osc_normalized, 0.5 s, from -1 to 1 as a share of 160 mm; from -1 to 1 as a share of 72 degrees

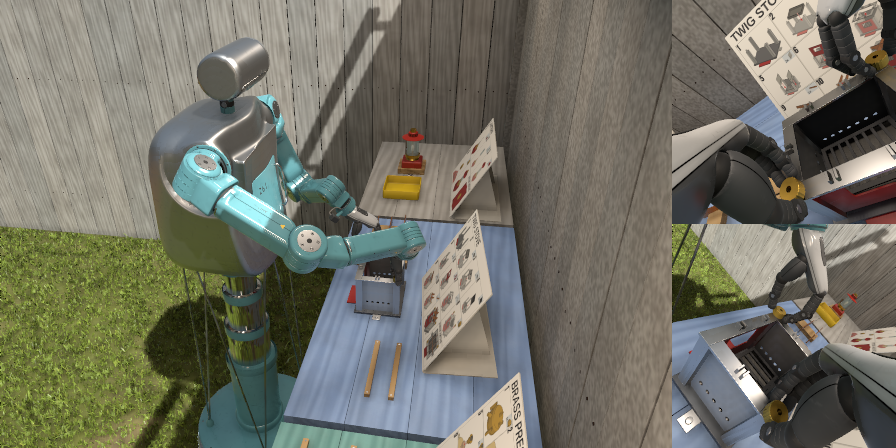R 493 -29 137, 0 0 -100, -21 98 0, 22, tips 16 29 125, 24 66 126, 6 65 125. L 379 126 138, 0 -1 -100, -95 -31 0, 23, tips 15 -28 124, 24 -65 125, 6 -66 125. Base. Camera 613 -1352 1073, -19 85 -50, 98 20 -3

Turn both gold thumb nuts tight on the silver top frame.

[0.000, -0.003, -0.002, -0.011, 0.004, -0.592, 0.93, 0.007, 0.091, -0.030, -0.006, -0.050, -0.013, 0.000, -0.054, -0.015, -0.004, -0.001, -0.002, 0.000, 0.000, -0.591, 0.93, 0.001, -0.067, -0.021, -0.006, 0.039, -0.013, 0.000, 0.036, -0.015, 0.000, 0.000, 0.000]
